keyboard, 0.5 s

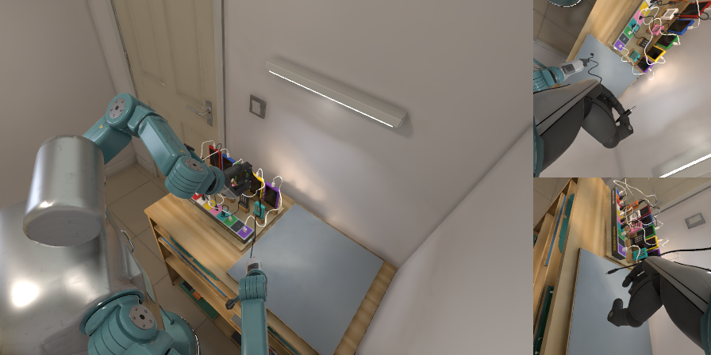R 59 917 419, 33 94 10, -21 -2 98, 16, tips 17 25 106, 17 69 108, 6 43 74. L 13 533 540, 75 0 66, -5 -100 5, 0, tips 19 -37 106, 19 -54 108, 6 -45 63. Base. Camera 1843, 6 71 70, 100 -9 0

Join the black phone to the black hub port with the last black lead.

R> a17 r3 s2 i6 q7 l18
